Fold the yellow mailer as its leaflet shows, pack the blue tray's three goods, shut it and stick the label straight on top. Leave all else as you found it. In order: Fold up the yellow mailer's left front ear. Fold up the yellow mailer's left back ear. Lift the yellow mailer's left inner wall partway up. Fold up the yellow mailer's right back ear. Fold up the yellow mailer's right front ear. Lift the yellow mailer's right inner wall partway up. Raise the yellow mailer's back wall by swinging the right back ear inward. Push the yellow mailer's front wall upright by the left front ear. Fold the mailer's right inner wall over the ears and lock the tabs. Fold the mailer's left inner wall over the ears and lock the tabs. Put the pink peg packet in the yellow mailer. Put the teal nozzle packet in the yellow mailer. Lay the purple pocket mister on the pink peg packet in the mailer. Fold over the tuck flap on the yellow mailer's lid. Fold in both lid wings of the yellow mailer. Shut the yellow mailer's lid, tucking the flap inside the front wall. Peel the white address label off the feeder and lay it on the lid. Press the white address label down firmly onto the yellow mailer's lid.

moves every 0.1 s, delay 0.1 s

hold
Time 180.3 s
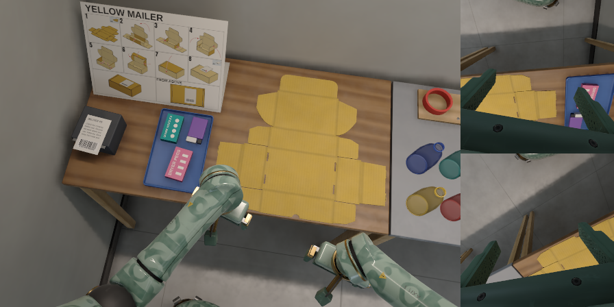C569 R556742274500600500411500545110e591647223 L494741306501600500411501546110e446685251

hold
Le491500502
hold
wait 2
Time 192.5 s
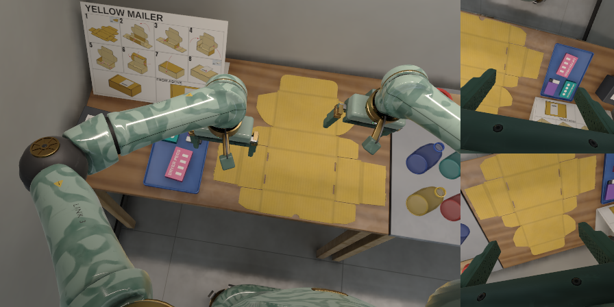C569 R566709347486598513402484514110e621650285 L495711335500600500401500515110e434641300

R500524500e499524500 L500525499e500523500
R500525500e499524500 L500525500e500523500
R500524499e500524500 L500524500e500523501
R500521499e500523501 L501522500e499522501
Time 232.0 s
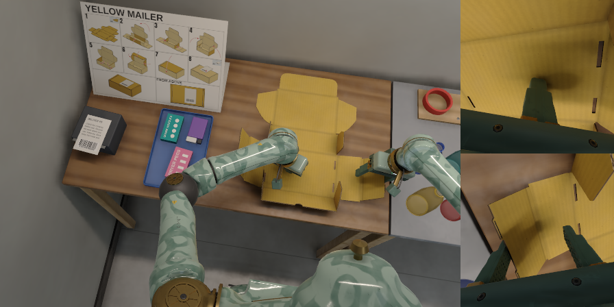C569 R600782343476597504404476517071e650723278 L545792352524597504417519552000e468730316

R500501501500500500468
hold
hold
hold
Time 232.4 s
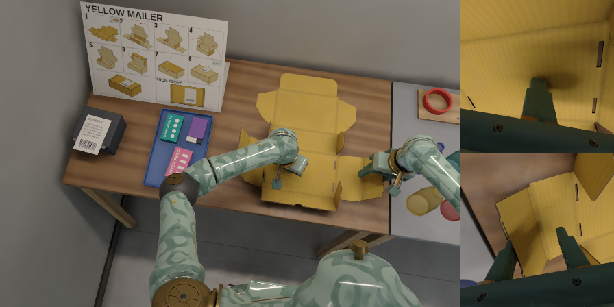C569 R600782343476597504404476516040e650723278 L545792352524597504417519552000e468730316

R499500501500500500461
hold
hold
hold
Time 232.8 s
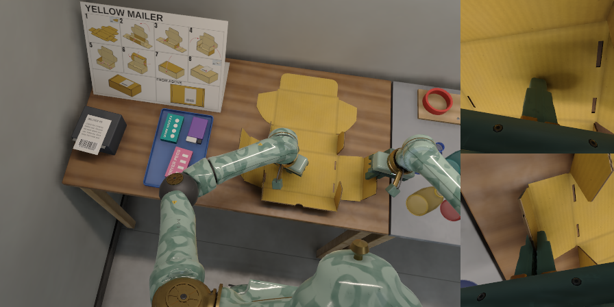C569 R599781343476597504404475516002e650723278 L545792351525597503417519552000e468730316

hold
hold
R497498505499500491500
R493495508497499484500
R490492508497499481500
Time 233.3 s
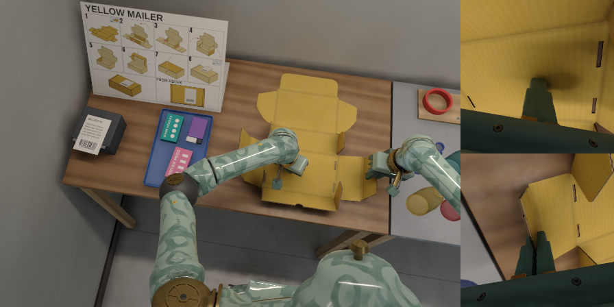C569 R599781343483599502403483515002e646721283 L545792351524597504417519552000e468730316

R490493505497500482500
R489491504498500484500
R487488504499500488500
R483485505500500492500
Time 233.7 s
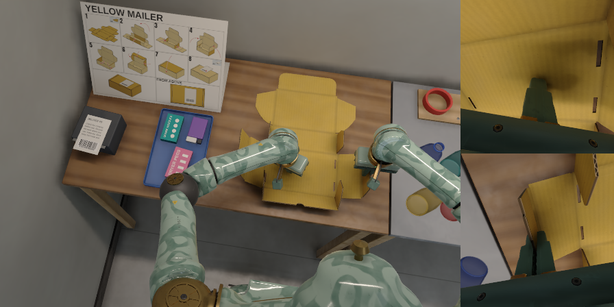C569 R596777344509600498401510514002e637715293 L545792352525597504417519552000e468730316

R480483505500501495500
R476484506500501497500
R474488506500500498500
R474493506501500498500
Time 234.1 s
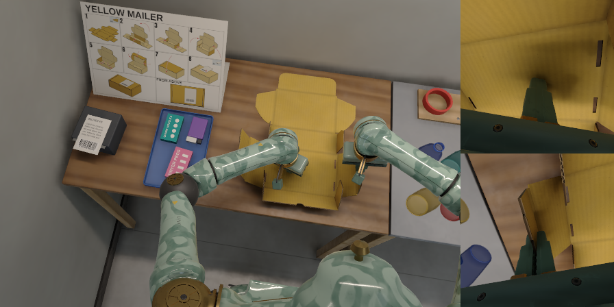C569 R588770346518598496403519514002e629710299 L545792352525597504417519552000e468730316

R475497506501501498500 L499512497
R477500506501501499500 L499510497499500501500
R482503506501500499500 L499507497
R490504505
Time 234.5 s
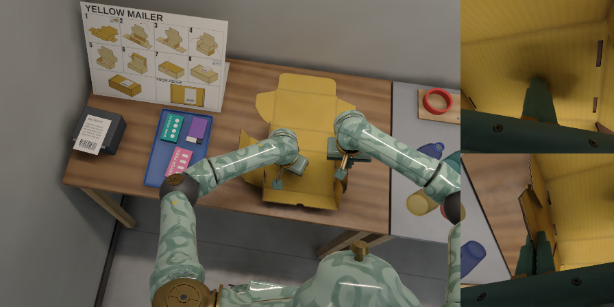C569 R578767347522597495404523514002e621708303 L545792352524597504417519552000e468730316

hold
hold
hold
R500501501500500500500
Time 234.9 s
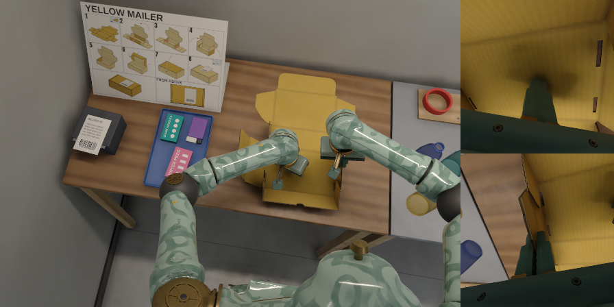C569 R576767347523597495404523513002e620708304 L545792352524597504417519552000e468730316

hold
hold
hold
R500500500500500500500
hold
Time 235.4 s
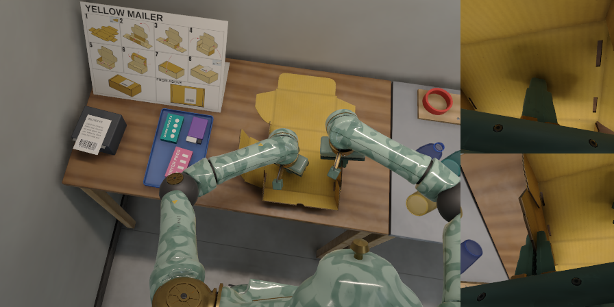C569 R577767347523597495404524513002e620707304 L545792352524597504417519552000e468730316

hold
hold
R499500500500500500510
R499500500500500500507
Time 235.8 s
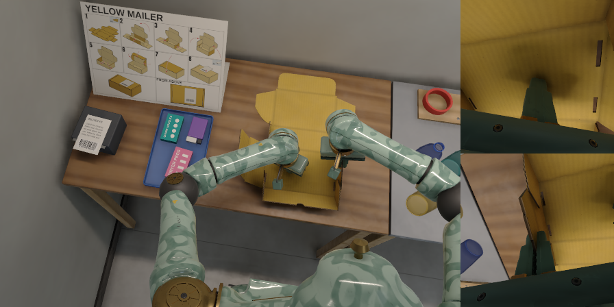C569 R577767347524597495404524513004e620707304 L545792352524597504417519552000e468730316

hold
R500500500500500501497
hold
R500502500500500500506
